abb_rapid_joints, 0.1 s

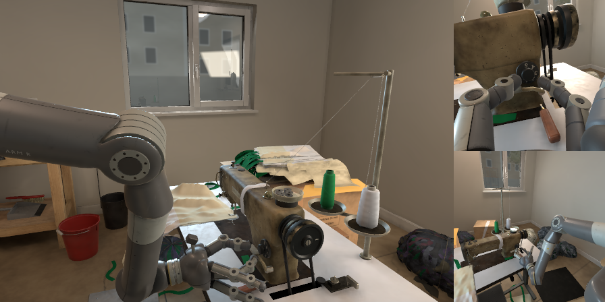R joints 9 95 22 95 40 -132 129, 707 77 858, 99 -10 11, -7 -97 -24, 26, tips 0 -26 175, 30 122 159, 0 24 178, -30 124 157. Torso joints 880. Camera 421 -544 1302, 34 91 -24, 94 -34 1
MoveAbsJ [9.3,95.5,21.9,95.0,40.3,-132.3,129.2], vmax, fine, tool0;
g_MoveTo 26.0;
Set_thumb [0.0,-25.6,175.4];
Set_index [30.3,122.5,159.0];
Set_middle [0.0,23.8,178.2];
Set_ring [-30.3,124.4,157.2];
Set_torso [879.6];

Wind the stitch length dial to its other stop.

MoveAbsJ [9.2,95.4,21.9,94.9,40.3,-132.1,129.1], vmax, fine, tool0;
Set_thumb [0.0,-25.7,175.3];
Set_index [30.3,125.1,156.5];
Set_middle [0.0,23.4,177.7];
Set_ring [-30.3,123.9,157.3];
